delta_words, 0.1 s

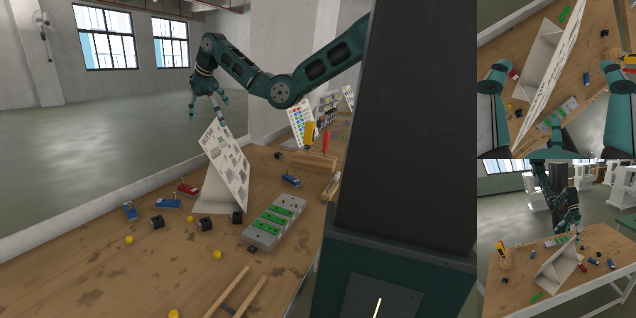R -90 184 886, 23 92 32, 97 -19 -13, 148, tips 0 -85 152, 72 42 153, -73 42 153. Base. Camera 493, 0 38 93, 100 -1 0

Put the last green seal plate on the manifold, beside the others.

R right 2 up 20 tipaway 0 close 18t500514501i490494500m510494500 B500500500
